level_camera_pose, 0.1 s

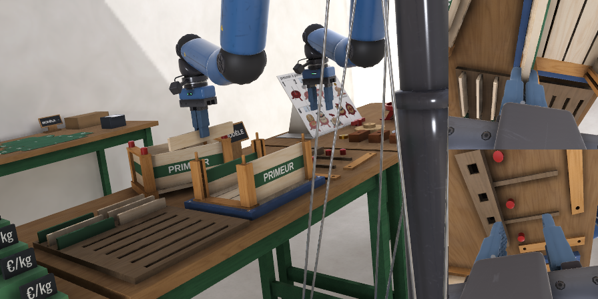R 289 214 1623, 0 100 0, 74 0 -67, 46. L -86 207 1339, -1 100 -1, 73 0 -68, 7. Base. Camera 383, -2 19 98, 99 13 0
R572554656500600500574500433046 L478552585499600499573500432007 B500500500

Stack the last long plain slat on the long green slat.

L489552591500600500573500432000
